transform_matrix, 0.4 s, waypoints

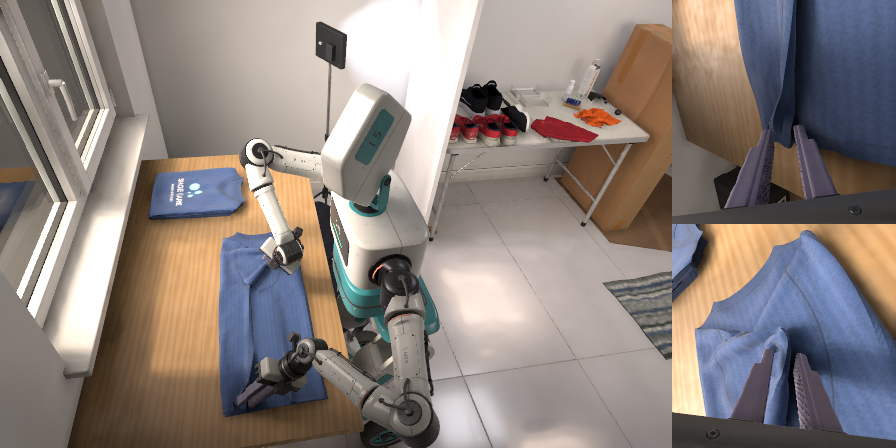R 331 -186 796, 20 -62 -76, -66 49 -57, 24. L 451 297 793, 67 -2 -75, -74 1 -67, 24. Base. Camera 402 874 1951, -20 -71 -68, -97 23 5
right matrix: -0.726 -0.659 0.196 0.331 -0.614 0.492 -0.617 -0.186 0.310 -0.568 -0.762 0.796; gripper: 0.024
left matrix: -0.022 -0.745 0.667 0.451 -1.000 0.015 -0.017 0.297 0.003 -0.667 -0.745 0.793; gripper: 0.024
base: 0.000 0.000 0.000

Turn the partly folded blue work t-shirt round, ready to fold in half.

right matrix: -0.731 -0.655 0.191 0.316 -0.607 0.497 -0.619 -0.177 0.311 -0.569 -0.762 0.806; gripper: 0.031
left matrix: -0.021 -0.818 0.575 0.436 -1.000 0.016 -0.015 0.299 0.003 -0.575 -0.818 0.802; gripper: 0.031
